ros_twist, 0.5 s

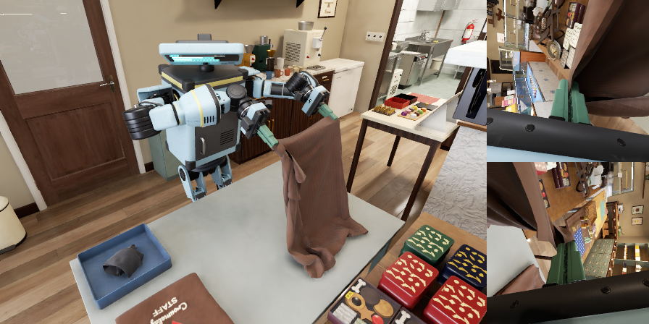R 586 -157 1277, 89 -4 -45, 45 -1 89, 2. L 588 168 1274, 90 0 -44, -44 1 -90, 3. Base. Camera 1076 -711 1649, -64 57 -51, 66 75 0

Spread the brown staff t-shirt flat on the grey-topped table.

right_twist: {linear: {x: 0.000, y: 0.000, z: 0.000}, angular: {x: 0.00, y: 0.00, z: 0.00}}
right_gripper: {position: 0.000}
left_twist: {linear: {x: -0.001, y: 0.001, z: 0.000}, angular: {x: 0.00, y: 0.00, z: 0.00}}
left_gripper: {position: 0.000}
cmd_vel: {linear: {x: -0.206, y: 0.005}, angular: {z: -0.011}}
